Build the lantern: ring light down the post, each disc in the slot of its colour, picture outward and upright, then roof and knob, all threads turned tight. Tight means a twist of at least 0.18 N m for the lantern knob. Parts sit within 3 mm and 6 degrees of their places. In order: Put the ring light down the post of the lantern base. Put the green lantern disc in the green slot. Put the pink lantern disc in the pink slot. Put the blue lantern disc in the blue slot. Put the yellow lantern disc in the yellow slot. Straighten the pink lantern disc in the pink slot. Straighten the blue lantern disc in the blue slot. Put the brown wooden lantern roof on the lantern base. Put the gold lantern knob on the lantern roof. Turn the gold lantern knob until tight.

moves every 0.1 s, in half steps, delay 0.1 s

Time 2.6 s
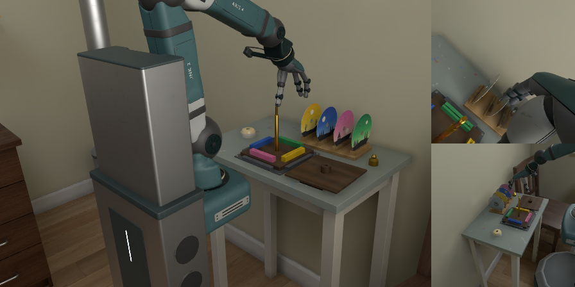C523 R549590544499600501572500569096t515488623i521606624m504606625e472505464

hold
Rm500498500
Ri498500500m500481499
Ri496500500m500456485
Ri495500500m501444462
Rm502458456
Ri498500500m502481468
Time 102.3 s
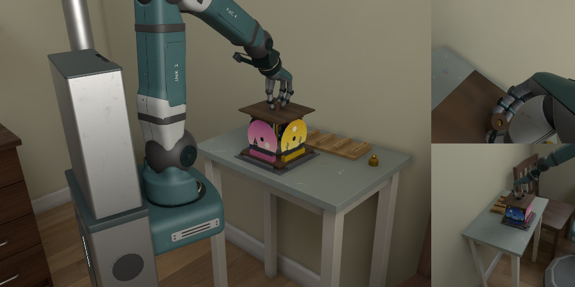C523 R540595549491599513580499561021t515528625i524564625m506563625e472504463

R500512500
R500510500500500500500
R500508500
hold
hold
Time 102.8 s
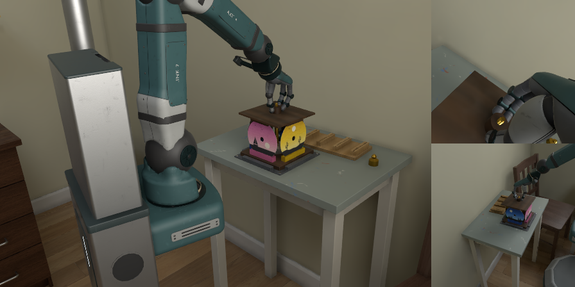C523 R540598549491599514580499560021t515528625i524564625m506563625e473504464

R500502500t500505499i500498500m500498499
Rt500502500i500499500m500499500
Rt500499500i500501500m500501500
Rt500497500i500503500m500503500
R500502500t500495500i500505500m500505500
Rt500494499i500507500m500507500
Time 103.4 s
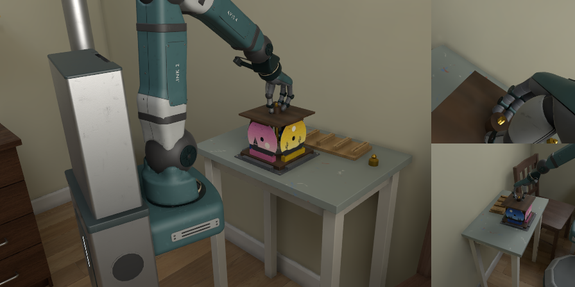C523 R540598549491599514580499560027t515525625i524566625m506566625e473504464

Rt500497499i500505500
Rt500499500
hold
hold
R500486500
R500470500t500498500i499503500m501502500
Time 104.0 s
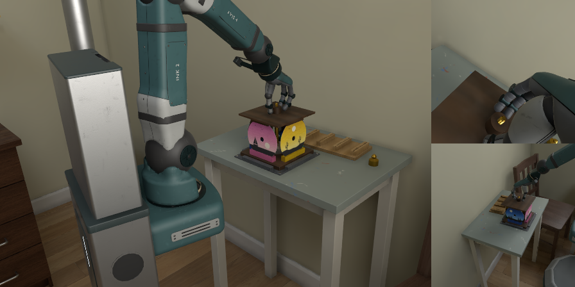C523 R540598549491599514580499560035t515522625i524571625m506572625e472504463

R500446500
R504430499499498498500
R515438494496498498500m500501500
R530460490495500496500
R552496483495504496500
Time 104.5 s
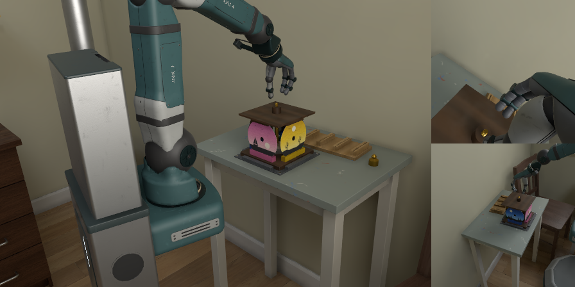C523 R542583548492599512579499561039t515520625i523574625m507574625e469504460

R571528474495508496500
R586550468495512496500
R596560465495512496500
R602564463495512496500
R604566459494512495500
